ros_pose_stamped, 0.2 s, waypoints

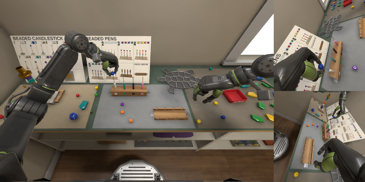R 380 -279 171, -2 1 -100, 34 94 0, 12, tips 15 28 124, 15 66 126, 6 44 74, -10 40 66, -21 39 59. L 553 130 176, 0 0 -100, -64 77 0, 8, tips 15 -30 124, 15 -62 125, 6 -45 64, -10 -41 58, -22 -41 52. Base. Head 0 50. Camera 99 -1 566, 64 0 -77, 0 -100 0
right_pose: {position: {x: 0.3801, y: -0.2786, z: 0.1707}, orientation: {x: -0.175, y: -0.985, z: -0.003, w: 0.008}}
right_gripper: {position: 0.0118}
right_thumb: {thumb_x: 0.0151, thumb_y: 0.0280, thumb_z: 0.1245}
right_index: {index_x: 0.0152, index_y: 0.0659, index_z: 0.1255}
right_middle: {middle_x: 0.0061, middle_y: 0.0436, middle_z: 0.0742}
right_ring: {ring_x: -0.0097, ring_y: 0.0401, ring_z: 0.0658}
right_little: {little_x: -0.0211, little_y: 0.0388, little_z: 0.0595}
left_pose: {position: {x: 0.5534, y: 0.1303, z: 0.1761}, orientation: {x: -0.342, y: 0.940, z: 0.002, w: 0.001}}
left_gripper: {position: 0.0079}
left_thumb: {thumb_x: 0.0152, thumb_y: -0.0303, thumb_z: 0.1237}
left_index: {index_x: 0.0154, index_y: -0.0616, index_z: 0.1251}
left_middle: {middle_x: 0.0065, middle_y: -0.0448, middle_z: 0.0644}
left_ring: {ring_x: -0.0097, ring_y: -0.0413, ring_z: 0.0579}
left_little: {little_x: -0.0215, little_y: -0.0409, little_z: 0.0522}
base: {forward: 0.0000, left: 0.0000, turn_left: 0.000}
head: {pan: 0.001, tilt: 0.874}

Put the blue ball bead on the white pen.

right_pose: {position: {x: 0.3800, y: -0.2786, z: 0.1705}, orientation: {x: -0.175, y: -0.985, z: -0.002, w: 0.009}}
right_gripper: {position: 0.0119}
right_thumb: {thumb_x: 0.0150, thumb_y: 0.0280, thumb_z: 0.1245}
right_index: {index_x: 0.0149, index_y: 0.0654, index_z: 0.1255}
right_middle: {middle_x: 0.0060, middle_y: 0.0439, middle_z: 0.0739}
right_ring: {ring_x: -0.0098, ring_y: 0.0400, ring_z: 0.0660}
right_little: {little_x: -0.0206, little_y: 0.0389, little_z: 0.0587}
left_pose: {position: {x: 0.5535, y: 0.1297, z: 0.1731}, orientation: {x: -0.342, y: 0.940, z: 0.002, w: 0.001}}
left_gripper: {position: 0.0000}
left_thumb: {thumb_x: 0.0159, thumb_y: -0.0367, thumb_z: 0.1220}
left_index: {index_x: 0.0163, index_y: -0.0549, index_z: 0.1232}
left_middle: {middle_x: 0.0064, middle_y: -0.0448, middle_z: 0.0643}
left_ring: {ring_x: -0.0098, ring_y: -0.0412, ring_z: 0.0579}
left_little: {little_x: -0.0210, little_y: -0.0405, little_z: 0.0524}
base: {forward: 0.0001, left: 0.0001, turn_left: 0.000}
